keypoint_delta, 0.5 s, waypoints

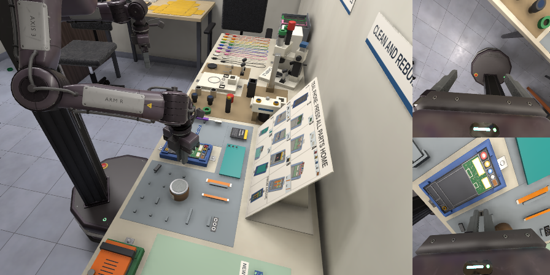R -67 605 552, 0 100 0, 80 0 -60, 10. L -265 489 1050, 0 100 0, 31 0 -95, 110. Base. Camera 652, 1 68 74, 100 -2 0

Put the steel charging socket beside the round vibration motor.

R445502577498500489499500512 L500500500 B500500500
